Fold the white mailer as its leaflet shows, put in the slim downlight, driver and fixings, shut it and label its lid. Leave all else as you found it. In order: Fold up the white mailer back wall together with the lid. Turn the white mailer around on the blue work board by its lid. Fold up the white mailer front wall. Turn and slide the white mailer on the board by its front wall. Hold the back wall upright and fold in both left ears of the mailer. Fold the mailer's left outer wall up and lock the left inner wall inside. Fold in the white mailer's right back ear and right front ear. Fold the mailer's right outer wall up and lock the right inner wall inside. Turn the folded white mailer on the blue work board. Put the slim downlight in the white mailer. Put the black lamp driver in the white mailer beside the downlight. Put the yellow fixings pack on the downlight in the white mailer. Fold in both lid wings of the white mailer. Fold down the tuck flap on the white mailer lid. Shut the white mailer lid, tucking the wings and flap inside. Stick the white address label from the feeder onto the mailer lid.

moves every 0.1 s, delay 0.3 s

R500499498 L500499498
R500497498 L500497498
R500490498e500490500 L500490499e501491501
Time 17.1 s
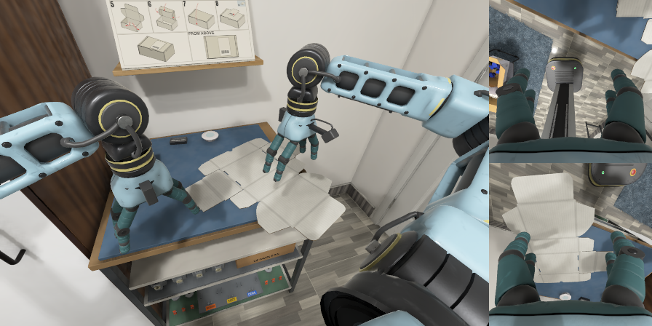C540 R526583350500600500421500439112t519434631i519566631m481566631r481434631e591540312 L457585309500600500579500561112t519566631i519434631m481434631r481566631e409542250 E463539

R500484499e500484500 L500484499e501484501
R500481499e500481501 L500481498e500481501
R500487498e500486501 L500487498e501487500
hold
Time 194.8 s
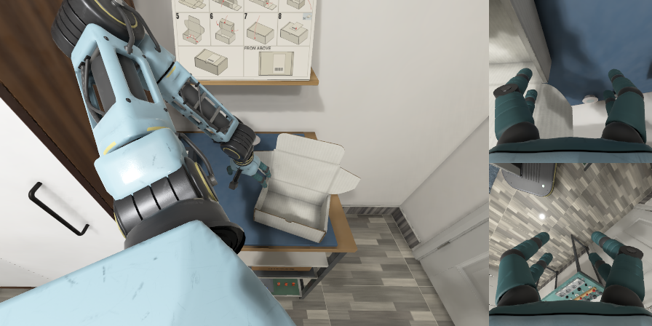C547 R592586219505600505572493569059t518463631i519538631m481538631r481463631e589559146 L498633364514592536408498540109t518562632i519437631m481437631r481563631e444523337 E563546

L495511559506498498500
L519508565506499498500
L531506568506499498500
L535505568505498498500
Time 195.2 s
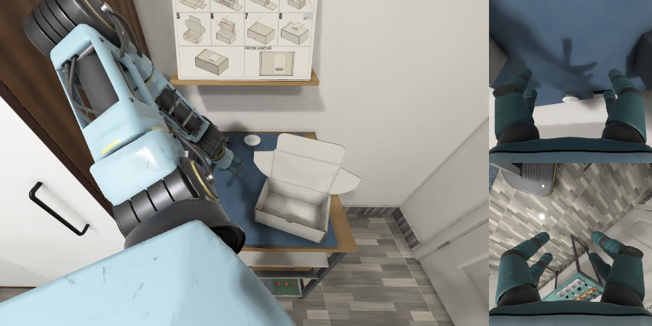C547 R593586219505600505572493569059t518463631i519538631m481538631r481463631e589559146 L481639379516590541408499538110t518562632i519437631m481437631r481563631e440523333 E563546

L536504568506498497500e519539523
L536504567506498497500e510552519
L537504568506499496500
L534503568506498496500
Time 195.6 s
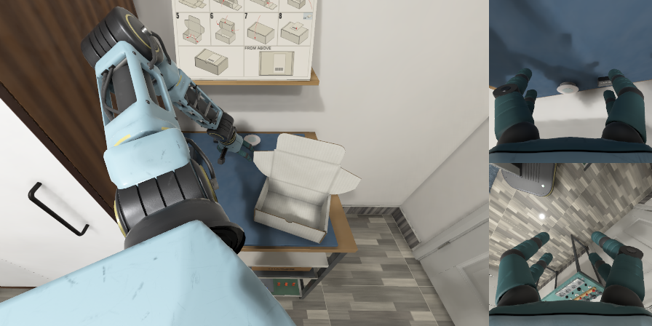C547 R592586219505600505572493569059t518463631i519538631m481538631r481463631e589559145 L490642403517587547407498537110t518562632i519437631m481437631r481563631e447532342 E563546

L529503567505497496500
L520506549
L514507523
L509503505501500500500
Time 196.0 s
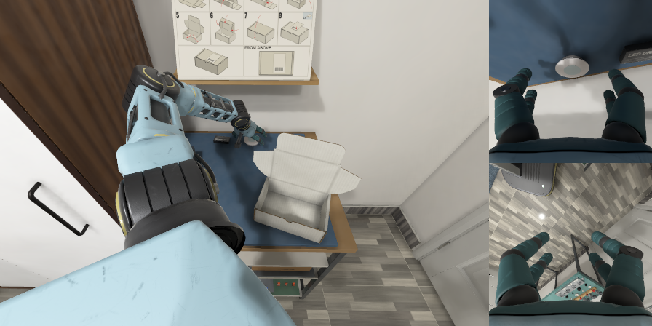C547 R592586219505600505572493569059t518463631i519538631m481538631r481463631e589559145 L504642429520582554407499537110t518562632i519437631m481437631r481563631e449555348 E563546

hold
hold
L499501498i500502500m500502500r500498500
L499508500t500496499i500506500m500506500r500495500
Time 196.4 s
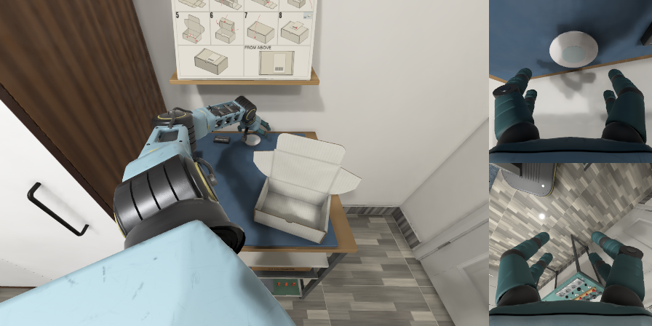C547 R592586219505600505572493569059t518463631i519538631m481538631r481463631e588559145 L508644438520581555406500535110t518563632i519437631m481437631r481563631e456578346 E563546

L500515501r500495500
L500519502t500496500i500505500m500505500r500495500
L500520502t500495500i500504500m500505500r500495500
L499520502t500491502i500513502m500513502r500487502
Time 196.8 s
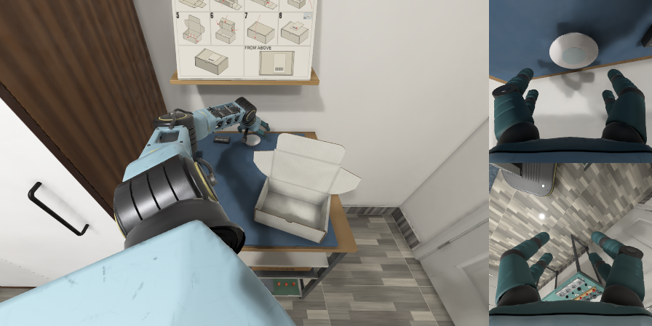C547 R592586219505600505572493569059t518463631i519538631m481538631r481463631e589559145 L508645439520581555406500535104t518560631i519440631m481440631r481560631e457579346 E563546

L500519502t500497500i500502500m500502500r500498500
L500513502t500490501i500517501m500516501r500484501
L500506500500500500500t500502499i500496499m500496499r500504499
Lr500505499
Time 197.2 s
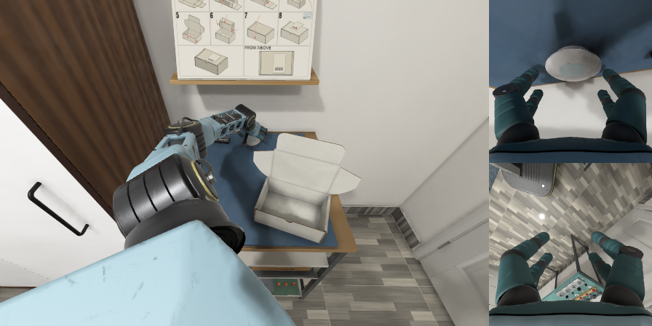C547 R592586219505600505572493569059t518463631i519538631m481538631r481463631e589559145 L508653440521581555406500535088t518553632i519449632m481449632r481551632e461584345 E563546

hold
hold
hold
hold
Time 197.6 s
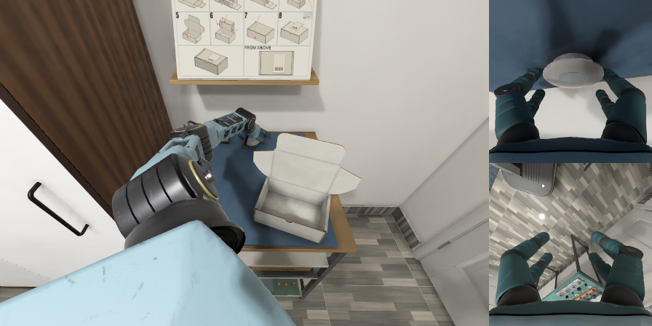C547 R592586219505600505572493569059t518463631i519538631m481538631r481463631e589559145 L508656440521581555406500535088t518553631i519449632m481449632r481552632e465586345 E563546

hold
L500498498
hold
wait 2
Lt500488500i500512500m500512500r500489500
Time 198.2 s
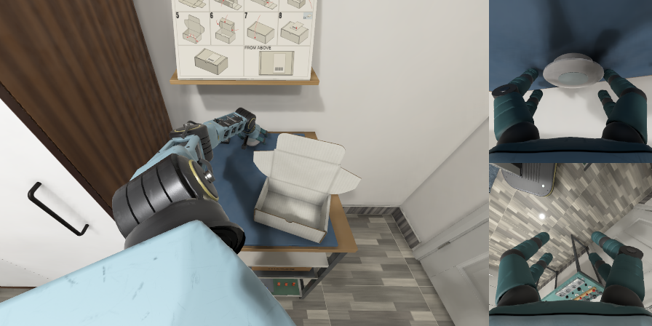C547 R592586219505600505572493569059t518463631i519538631m481538631r481463631e589559145 L508656440520581555406500535092t518554631i519446631m481446631r481554631e465586345 E563546

Lr500488500
Lt500488500i500512500m500512500r500489500
Lt500503500i500511500m500511500r500489500
Li500499500m500512500r500489500
Lm500511500r500488500
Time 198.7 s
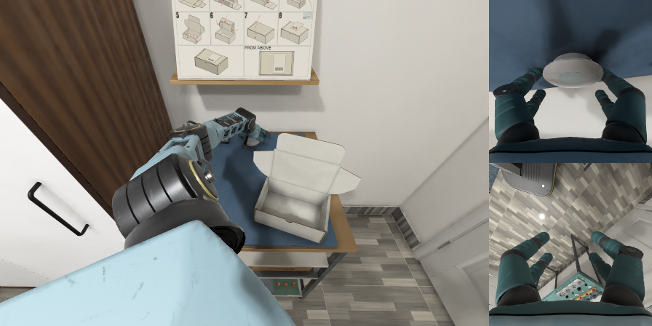C547 R592586219505600505572493569059t518463631i519538631m481538631r481463631e589559145 L508656440520581555406500535076t518545631i519454631m481454631r481547631e464586345 E563546

Lt500495500i500505500m500503500r500497500
Lt500487500i500517499m500509498r500491498
Lt500481498i500526496m500518495r500483495
Lt500482498i500526495m500519495r500481495
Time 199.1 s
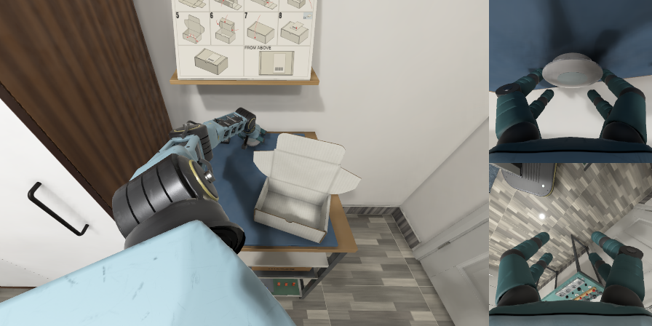C547 R592586219505600505572493569059t518463631i519538631m481538631r481463631e589559145 L508656440520581555406500535075t518548631i519457631m481467631r481534631e464586345 E563546

Lt500480498i500529495m500516496r500484496
Lm500508498r500492498
hold
Lm500501500
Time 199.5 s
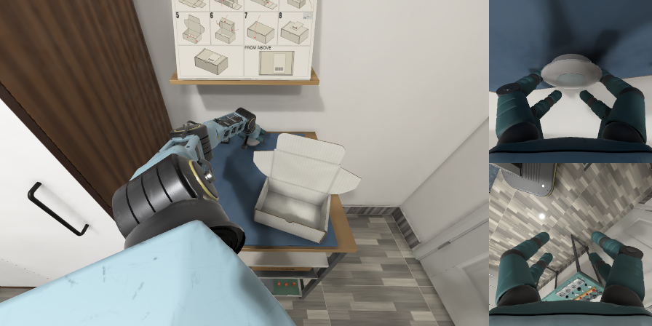C547 R592586219505600505572493569059t518463631i519538631m481538631r481463631e589559145 L508656440520581555406500535067t518543631i519460631m481482628r481520628e464586345 E563546

hold
hold
L498479497
L494462492
L485459476499500500500e452448506
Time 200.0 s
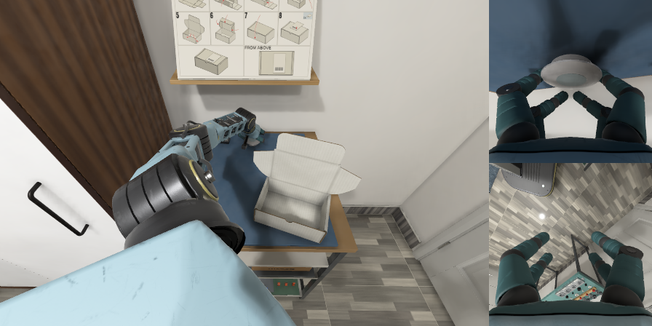C547 R592586219505600505572493569059t518463631i519538631m481538631r481463631e589559145 L508656440520581555406500535066t518542631i519460631m481489626r481512626e464586345 E563546

L478471456498500501500e456415508
L474486438496501501500e478390507
L470495428494500502500
L465498425492497502500
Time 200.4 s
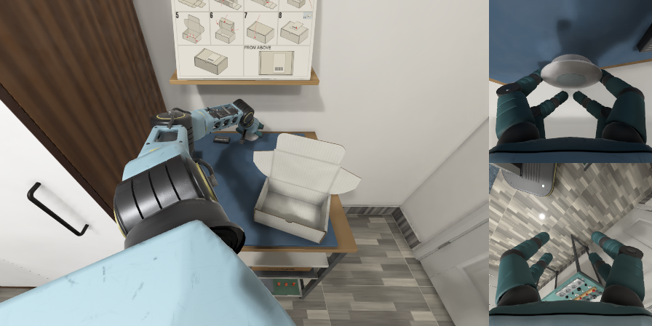C547 R592586219505600504572493569059t518463631i519538631m481538631r481463631e588559145 L505645436520581556406500535066t518542631i519460631m481489626r481512626e455578346 E563546

L462498426492495502500
L461497427493493501500
L462496428494492501500
L464496428494492501500
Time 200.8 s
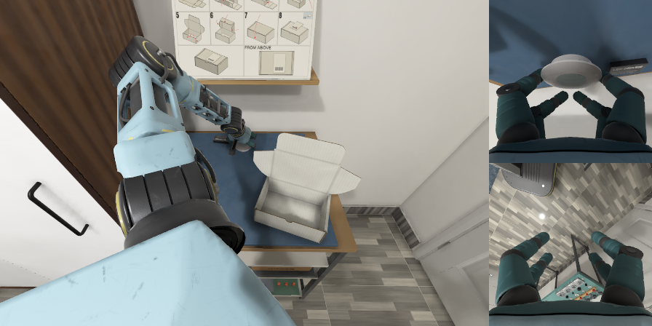C547 R592586219505600504572493569059t518463631i519538631m481538631r481463631e589559145 L495642413518584552406499534066t518542631i519460631m481489626r481512626e450543347 E563546

L468495429493492502500
L485489433490491502500
L506482439485490503500
L530475449481491504500e533464495
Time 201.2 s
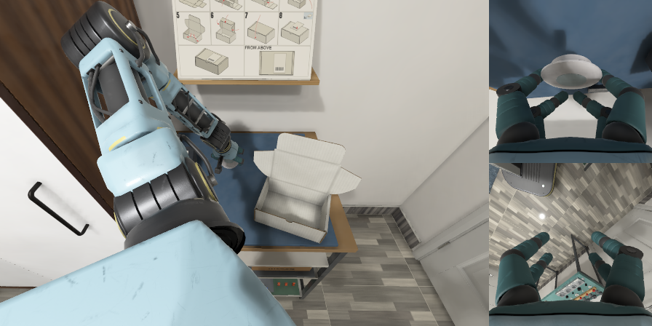C547 R592586219505600504572493569059t518463631i519538631m481538631r481463631e589559145 L483641388513587547403501525066t518542631i519460631m481489626r481512626e443530339 E563546

L548472457479491504500
L560474462484492502500e535483504
L565479462491492501500e526501511
L565489462505493500500e528518522
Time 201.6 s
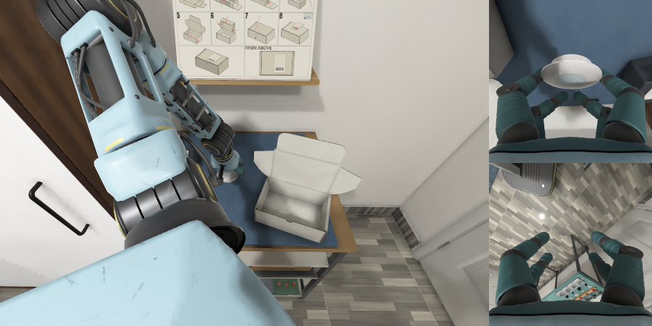C547 R593586219506600504572493569059t518463631i519538631m481538631r481463631e589559146 L486635368505594533401500514066t518542631i519460631m481489626r481512626e446519334 E563546

L564498463518493500500e542534534
L562503467526494498500e557546537
L558503472528495496500e576539526
L551503475524497496500e585526508
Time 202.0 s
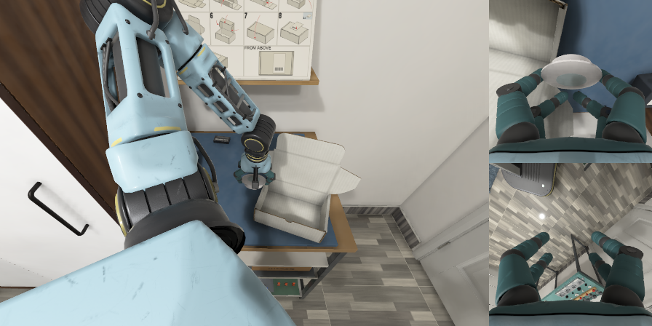C547 R592586219506600505572493569059t518463631i519538631m481538631r481463631e589559146 L508629355499596528400497504066t518542631i519460631m481489626r481512626e457517338 E563546

L534503480515499496500
L517502487507500497500
hold
hold
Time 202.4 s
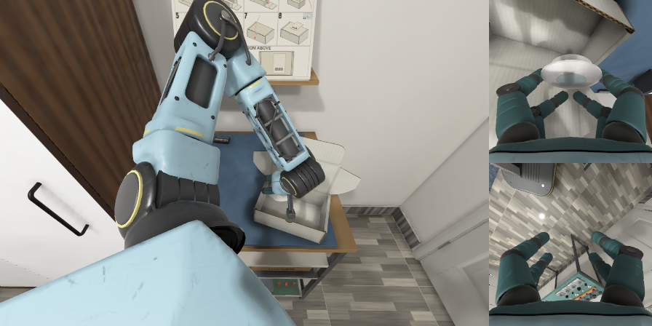C547 R592586219506600504572493569059t518463631i519538631m481538631r481463631e588559145 L527630347497583556400498498066t518542631i519460631m481489626r481512626e481529347 E563546

hold
L500500500
hold
L501503500499505500500
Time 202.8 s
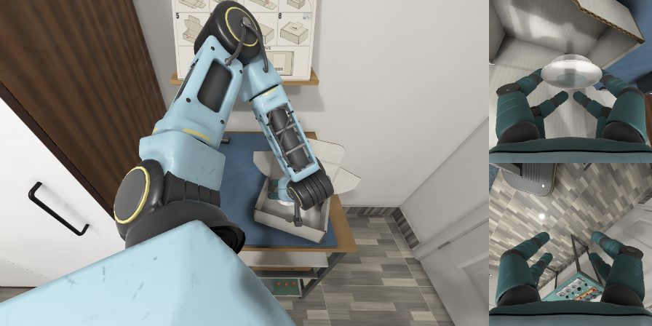C547 R592586219506600505572493569059t518463631i519538631m481538631r481463631e589559145 L529630345499581559400500498066t518542631i519460631m481489626r481512626e490531346 E563546

L501507502497512501500
L502512503495519501500
L502514504495522501500
L503515504495522501500
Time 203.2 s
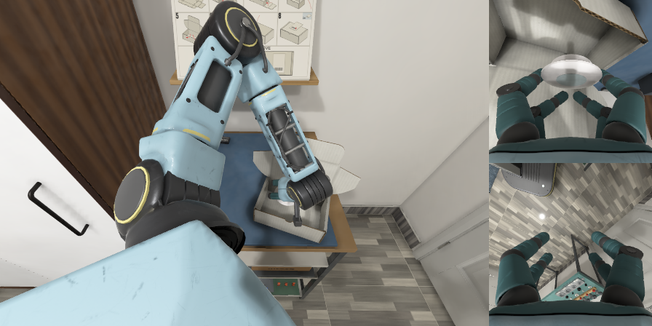C547 R592586219505600505572493569059t518463631i519538631m481538631r481463631e588559146 L530631345501581558400500501066t518542631i519460631m481489626r481512626e489531346 E563546

L504515504495522501500
L503521503495518501500
L502529503497512500500
L500535502498506500500
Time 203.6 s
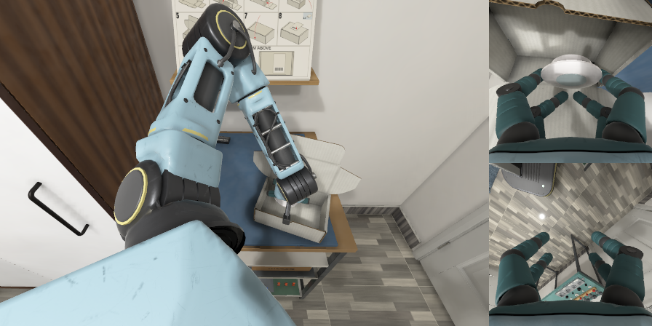C547 R592586219505600505572493569059t518463631i519538631m481538631r481463631e589559145 L532637346514585551404499527066t518542631i519460631m481489626r481512626e485532348 E563546

L500534502
L500528501
L499521500
L499513499
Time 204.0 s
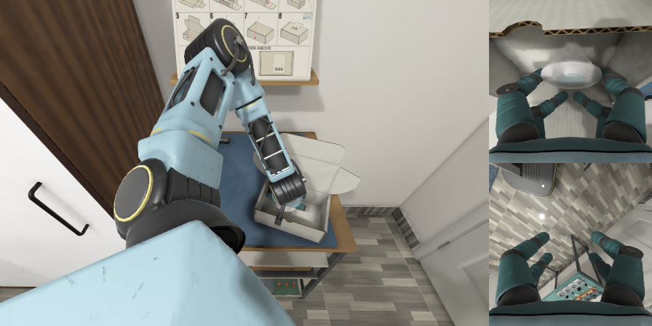C547 R592586219505600505572493569059t518463631i519538631m481538631r481463631e589559145 L533647348520587546408500540066t518542631i519460631m481489626r481512626e485537349 E563546

L499507498
hold
hold
hold
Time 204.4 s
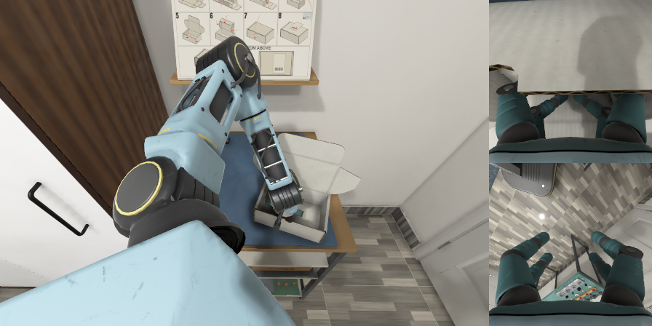C547 R592586219505600505572493569059t518463631i519538631m481538631r481463631e588559145 L533655348520587546408500540066t518542631i519460631m481489626r481512626e488543350 E563546

L499499500
hold
L499499501
L499499501
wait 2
Lt500482498i500527495
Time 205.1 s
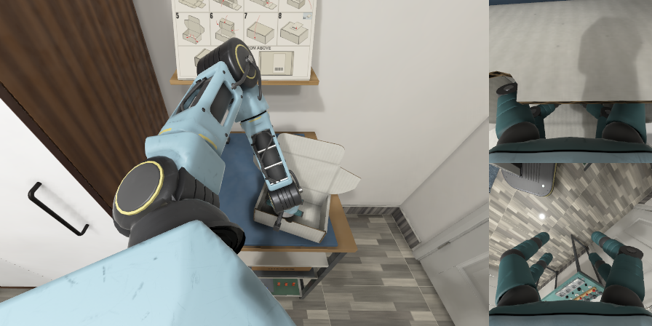C547 R592586219505600505572493569059t518463631i519538631m481538631r481463631e588559145 L533655348520587545408500540066t518542631i519460631m481489626r481512626e489544350 E563546

L499500500t500491500i500513499
Lt500501500i500499500
Lt500503500i500498500m500498500r500502500
L499500499t500504500i500497500m500495501r500505501
Lt500511500i500490500m500479503r500521503
Lt500517500i500482500m500464505r500534505
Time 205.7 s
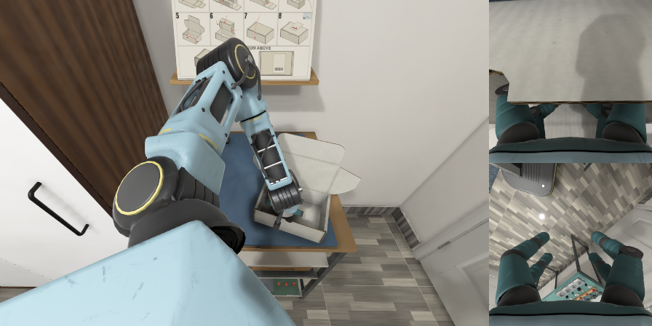C547 R592586219505600505572493569059t518463631i519538631m481538631r481463631e588559145 L533655348520587545408500540070t518544631i519457631m481489626r481512626e488544350 E563546

Lt500511500i500489500m500467504r500532504
Lt500501500i500498499m500477501r500522501
Lt500493501i500504500r500511500
Lt500493500i500504500
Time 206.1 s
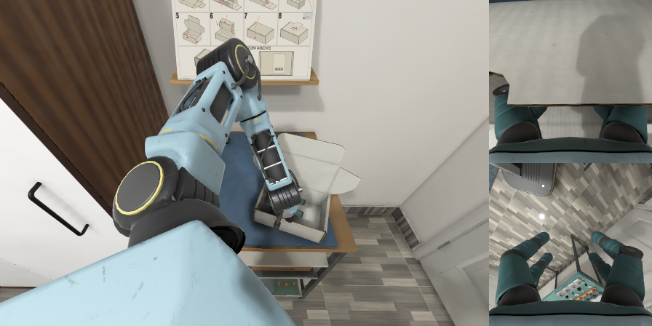C547 R592586219505600505572493569059t518463631i519538631m481538631r481463631e588559145 L533655348520587545408500540097t518558631i519445631m481465631r481535631e489544350 E563546

Lr500503500
hold
Lm500499500
hold
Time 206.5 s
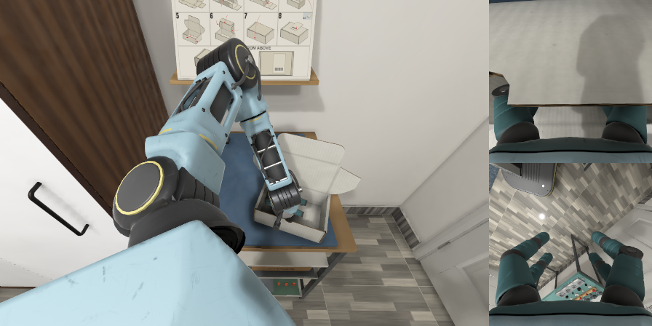C547 R592586219505600505572493569059t518463631i519538631m481538631r481463631e588559145 L533655348520587545408500540090t518553631i519447631m481449631r481551631e489544350 E563546

L499500499
hold
hold
L500499499
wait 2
L499485499t500512500i500489500m500488500r500512500
L499470499e488477497
L498456498m500490500
L496450497499500501500i500496500
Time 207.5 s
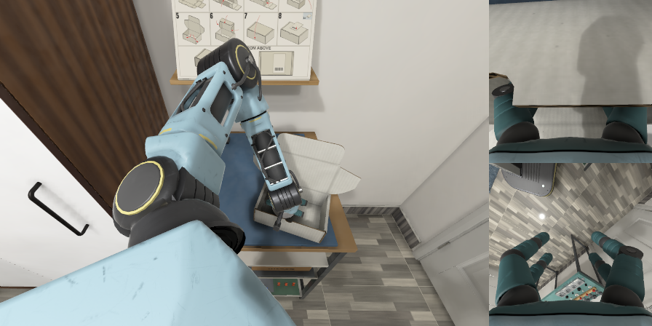C547 R592586219505600505572493569059t518463631i519538631m481538631r481463631e588559145 L533655348520587545408500540089t518552631i519447631m481448631r481552631e489544350 E563546

L491443496492500505500
L483441497484500509500e458440473
L466453505482500508500e453445468
L450472516486499506500e452458468
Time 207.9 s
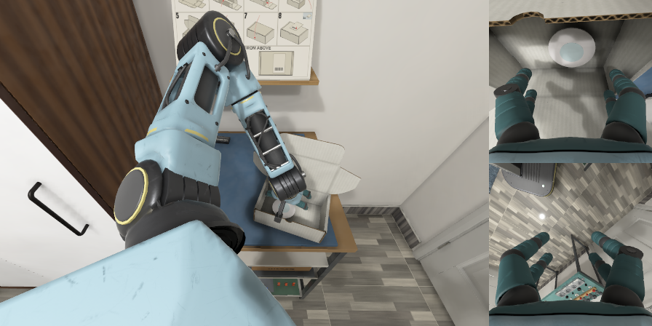C547 R592586219505600505572493569059t518463631i519538631m481538631r481463631e588559145 L532640347520587544409500541111t518564631i519436631m481436631r481564631e482534349 E563546

L438490525491499504500e451476474
L433500529494499503500e455487477
L431505530495499502500e462492479
L430506531496499503500e465496481
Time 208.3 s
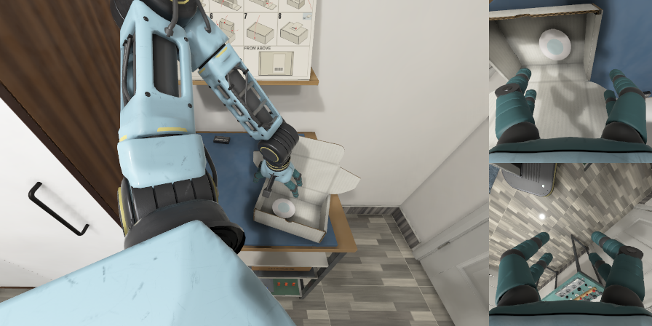C547 R592586219505600505572493569059t518463631i519538631m481538631r481463631e588559146 L519626350512595527409500541112t518564631i519436631m481436631r481564631e465516339 E563546

L430507530496500503500e472498483
L433507532498499503500
L449512542502497501500
L467518555507494499500
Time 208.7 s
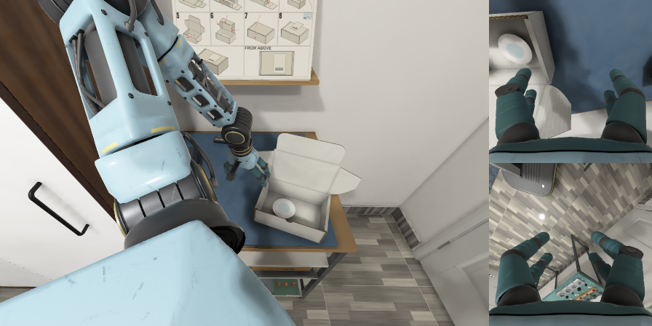C547 R592586219505600505572493569059t518463631i519538631m481538631r481463631e589559145 L496627360510597521409501540112t518564631i519436631m481436631r481564631e451512331 E563546

L480523564511493497500
L486525569513492497500
L488523570514492497500
L488519570514492497500
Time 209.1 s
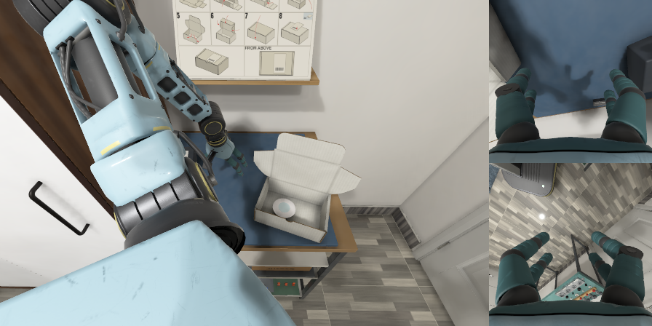C547 R593586219505600505572493569059t518463631i519538631m481538631r481463631e589559146 L480632376510597524407501537112t518564631i519436631m481436631r481564631e445515330 E563546

L488514571513492497500
L489509573512492497500
L489506574512492497500
L490505575512492498500
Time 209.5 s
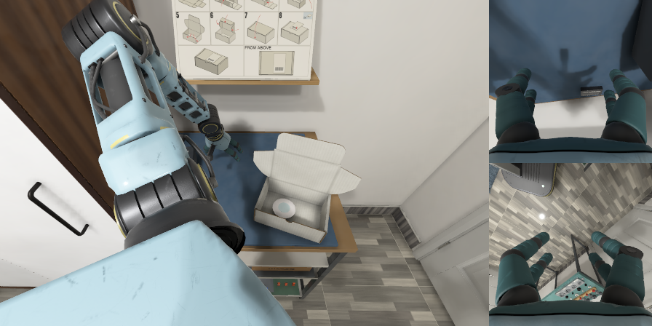C547 R592586219505600505572493569059t518463631i519538631m481538631r481463631e589559145 L476640401511591539404500528112t518564631i519436631m481436631r481564631e445527339 E563546

L489504575512493498500
L489504570510495498500
L491503548507497499500
L493501523
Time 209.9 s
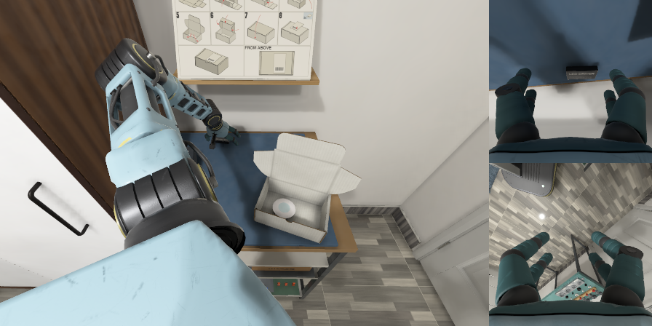C547 R592586219505600505572493569059t518463631i519538631m481538631r481463631e589559145 L473643427510585551402500519112t518564631i519436631m481436631r481564631e445543345 E563546

L496499506
hold
hold
L498507501t500494500i500505500m500505500r500495500
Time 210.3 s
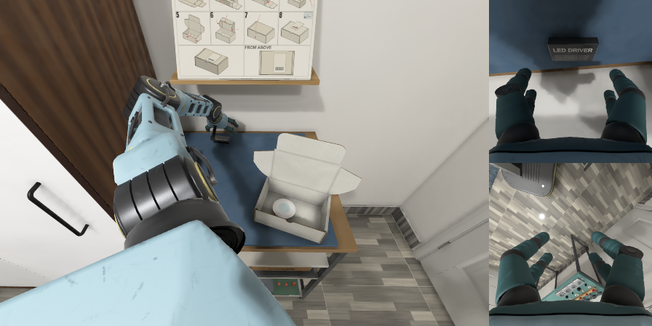C547 R592586219505600505572493569059t518463631i519538631m481538631r481463631e589559145 L471644442510582557401500516112t518564631i519436631m481436631r481564631e448560347 E563546

L497514503
L497519504t500495500
L497520504t500498500i500504500m500504500r500496500
L497520504501499500500t500496501i500505501m500506501r500494501
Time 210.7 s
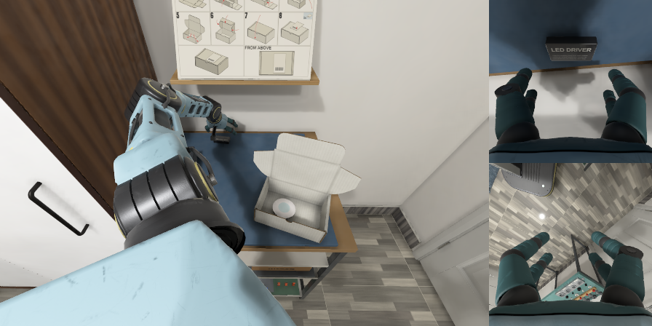C547 R592586219505600505572493569059t518463631i519538631m481538631r481463631e589559145 L471646443509581558401500516106t518560631i519438631m481438631r481561631e448561347 E563546

L497519503t500499500i500502500m500502500r500498500
L497513502t500494501i500508501m500508501r500492501
Lt500501499i500500499m500499499r500501499
hold
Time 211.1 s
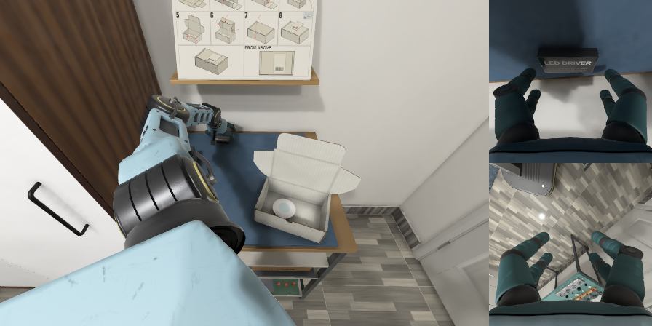C547 R592586219505600505572493569059t518463631i519538631m481538631r481463631e589559145 L470653445509581558401500516096t518556631i519443632m481444632r481556632e452570347 E563546

hold
Lt500501500
hold
hold
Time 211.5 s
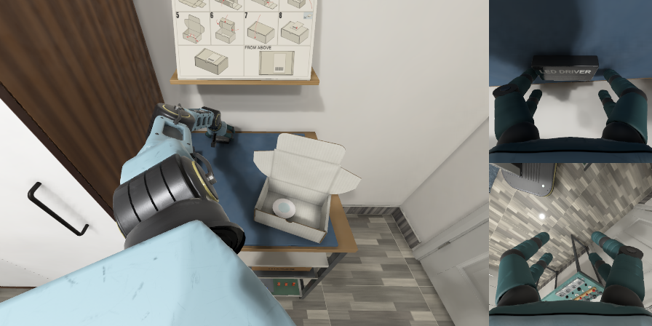C547 R592586219505600505572493569059t518463631i519538631m481538631r481463631e589559145 L469656445509581558401500515095t518556631i519445631m481445631r481555631e454575347 E563546

L500498498
hold
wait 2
Lt500493500i500506500m500506500r500493500
Lt500487500i500512500m500512500r500487500
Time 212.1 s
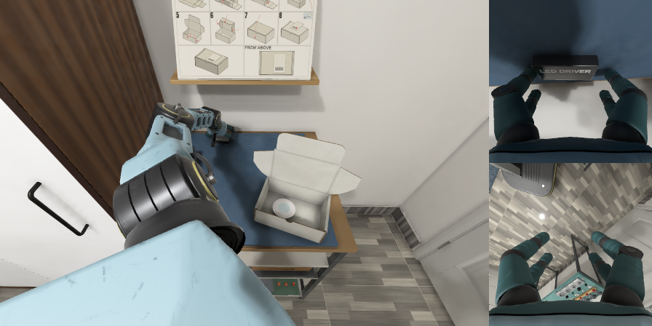C547 R592586219505600505572493569059t518463631i519538631m481538631r481463631e589559145 L469656445509581558401500515096t518556631i519444631m481444631r481556631e454574347 E563546

Lt500488500i500512500m500512500r500487500
Lt500488500i500512500m500512500r500488500
Lt500488500i500497500m500512500r500488500
Lt501500500m500512500r500488500
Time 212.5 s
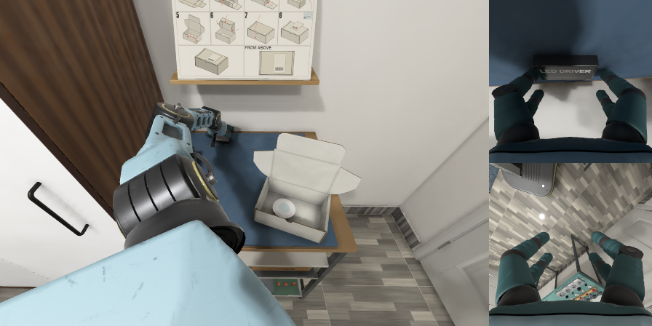C547 R592586219505600505572493569059t518463631i519538631m481538631r481463631e589559145 L469656445509581558401500515080t518547631i519451631m481451631r481548631e454574347 E563546

Lt500498500i500509500m500504500r500496500
Lt500495500i500524499m500509499r500491499
Lt500485498i500529497m500517497r500483497
Lt500482498m500518497r500482497
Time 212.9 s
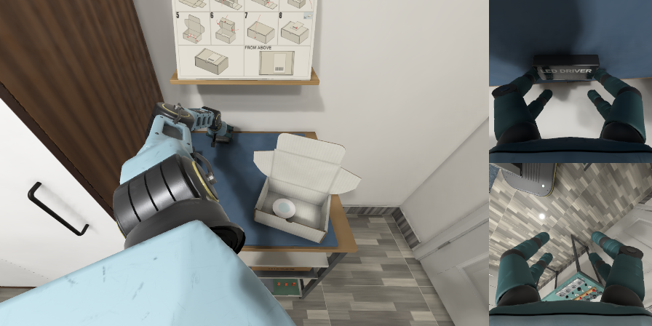C547 R592586219505600505572493569059t518463631i519538631m481538631r481463631e589559145 L469656445509581558401500515074t519540631i519450631m481464631r481535631e454574347 E563546

Lt500478497i500529496m500516496r500484496
hold
Lt500480497m500504499r500496499
hold
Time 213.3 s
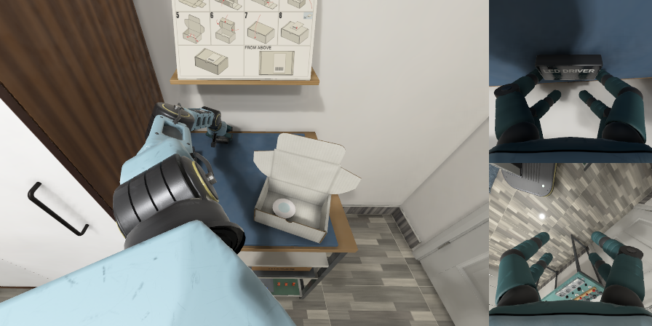C547 R592586219505600505572493569059t518463631i519538631m481538631r481463631e589559145 L469656445509581558401500515069t519541631i519456631m481479629r481519629e454574347 E563546

hold
L500478496
L501461490
L504459469498501500500
L508472445496503501500
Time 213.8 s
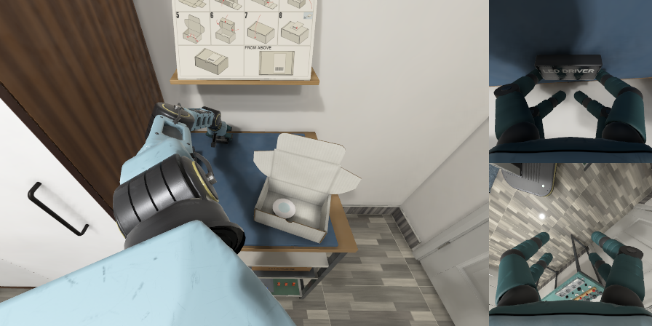C547 R592586219505600505572493569059t518463631i519538631m481538631r481463631e589559145 L469656445509581558401500515069t519540631i519455631m481485627r481513627e454574347 E563546

L511486427493510503500
L512493420490517505500
L512496418487523507500
L512495419487527507500
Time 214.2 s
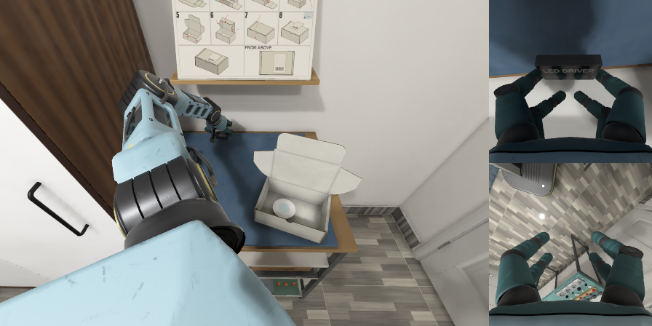C547 R592586219505600504572493569059t518463631i519538631m481538631r481463631e589559145 L471644437509581557401499516069t519540631i519455631m481485627r481513627e447554346 E563546

L515492420489529506500
L519488422491530505500
L524484424494530503500
L528481425496530501500e498469480
